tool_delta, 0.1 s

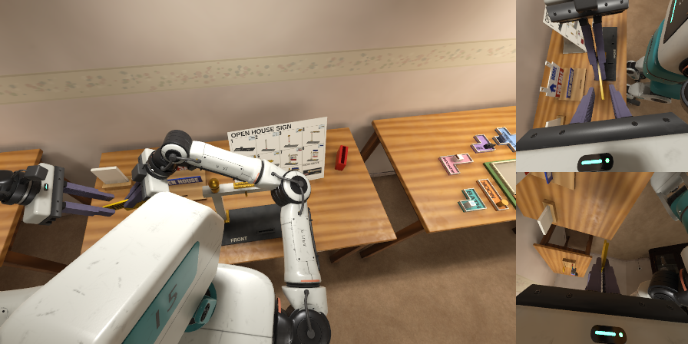R -347 635 265, -66 71 -23, 33 0 -95, 4. L -394 617 249, 48 86 16, 33 0 -94, 35. Base. Camera 1008, 2 87 50, 100 -2 0

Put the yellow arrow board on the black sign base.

R500500499500500500496 L499495466500501498500 B500500500
